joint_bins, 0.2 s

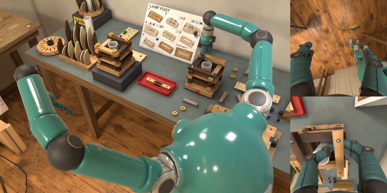R joints 105 76 -96 68 109 -86 77, 540 -443 175, -1 0 -100, 40 -92 0, 18, tips 0 -18 145, 12 18 146, -12 18 146. L joints -6 137 19 77 135 -95 93, 401 457 358, 0 -1 -100, 0 -100 1, 126, tips 0 75 145, 12 -74 147, -12 -74 147. Torso joints 472. Base. Camera -316 449 1112, 60 -34 -73, -53 -84 -5

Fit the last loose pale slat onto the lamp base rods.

126 128 128 129 128 130 128 7 128 128 128 128 128 128 128 128 128 128 128 128 128 128 128 128 255 128 128 128 128 128 128 128 128 128 128 128 128 128
